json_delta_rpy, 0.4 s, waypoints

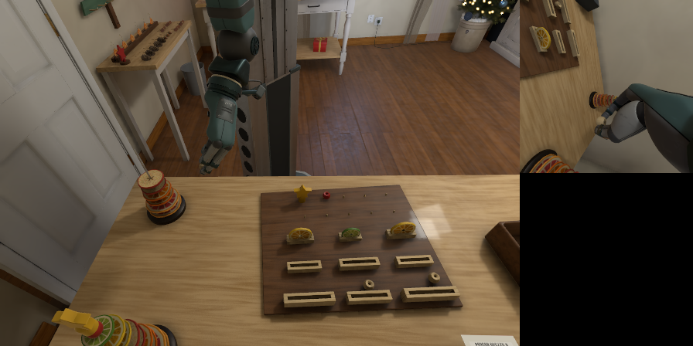R 223 -465 210, -30 -50 -81, 86 -51 0, 5, tips 15 34 124, 15 63 125, 7 44 66. Base. Camera 597 -621 564, -55 43 -71, 67 74 -7

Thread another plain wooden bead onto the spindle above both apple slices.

{"arm": {"position": {"x": -98.1, "y": -56.5, "z": 32.0}, "rotation": {"roll": -0.3, "pitch": 0.0, "yaw": -12.2}, "grip": 0.00, "thumb": {"thumb_x": 0.4, "thumb_y": 6.4, "thumb_z": -1.7}, "index": {"index_x": 1.1, "index_y": -5.6, "index_z": -1.2}, "middle": {"middle_x": -0.1, "middle_y": 0.0, "middle_z": 0.6}}, "base": {"forward": -0.2, "left": 0.0, "turn_left": 0.0}}
